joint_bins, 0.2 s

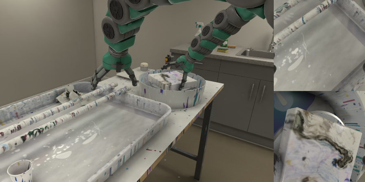R joints 17 6 -3 28 35 5 -35, 689 -359 136, 60 -9 -79, 78 -12 61, 126, tips 0 -73 147, 12 74 147, -12 74 147. L joints -17 7 12 20 -9 18 56, 695 101 231, 39 -29 -87, -64 -76 -3, 126, tips 0 75 146, 12 -74 147, -12 -74 147. Camera 219 623 489, 54 -75 -38, -81 -59 2

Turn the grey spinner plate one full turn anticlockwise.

143 128 146 128 103 130 98 255 128 127 127 128 128 128 128 128 128 128 128 128 128 128 128 128 255 128 128 128 128 128 128 128 128 128
